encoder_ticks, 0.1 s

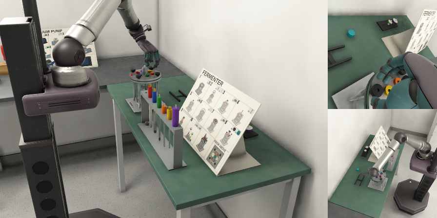R joints -41 55 24 71 126 -82 -46, 467 386 204, 0 0 -100, 57 -82 0, 32, tips 15 23 124, 23 71 125, 6 70 125, -10 40 66, -21 39 59. Torso joints 802. Base. Camera 75 -1169 711, 26 86 -43, 96 -28 0
1581,2679,2326,2853,3483,1115,1523,32,15,23,124,23,71,125,6,70,125,-10,40,66,-21,39,59,802,0,0,2048

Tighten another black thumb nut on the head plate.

1582,2667,2330,2851,3486,1103,1515,32,15,23,124,24,71,125,6,70,125,-10,41,66,-21,39,59,802,0,0,2048
